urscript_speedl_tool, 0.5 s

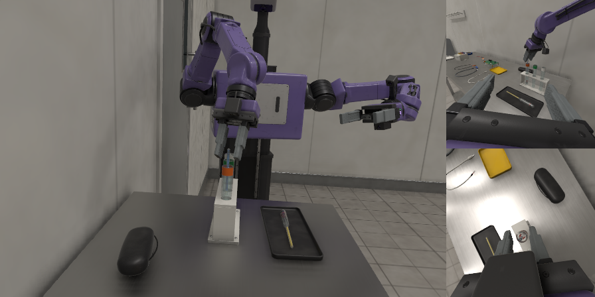R 21 197 796, -17 87 -46, -94 0 34, 33. L 371 128 978, -82 10 -56, -54 18 82, 94. Camera 397, 1 23 97, 100 -5 0

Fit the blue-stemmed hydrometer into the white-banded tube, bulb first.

speedl(in_tool([0.000, 0.000, 0.000, 0.00, 0.00, 0.00]), a=5) # right
rq_move(255) # right
speedl(in_tool([0.000, 0.000, 0.000, 0.00, 0.00, 0.00]), a=5) # left
rq_move(0) # left
